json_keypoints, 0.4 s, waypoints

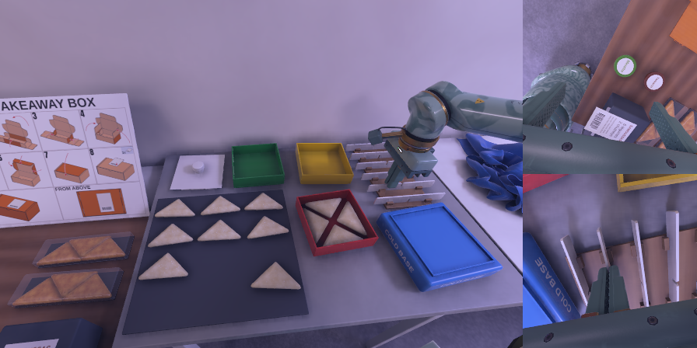R 444 -475 37, 0 -1 -100, 97 -26 0, 2. L 285 429 155, -1 0 -100, 100 0 -1, 110. Base. Head -21 46. Camera 187 -28 471, 66 -25 -71, -35 -94 0
{"right": {"points": [444.1, -474.5, 157.1, 433.3, -472.4, 37.1, 454.5, -478.1, 37.1]}, "left": {"points": [286.4, 429.8, 275.1, 350.3, 429.0, 154.5, 220.3, 429.4, 155.7]}, "base": [0.0, 0.0, 0.000], "head": [-0.358, 0.795]}

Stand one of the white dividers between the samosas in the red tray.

{"right": {"points": [441.9, -461.9, 188.0, 431.0, -460.1, 68.1, 450.6, -464.3, 67.9]}, "left": {"points": [286.4, 429.8, 275.1, 350.3, 428.9, 154.5, 220.3, 429.4, 155.7]}, "head": [-0.355, 0.795]}
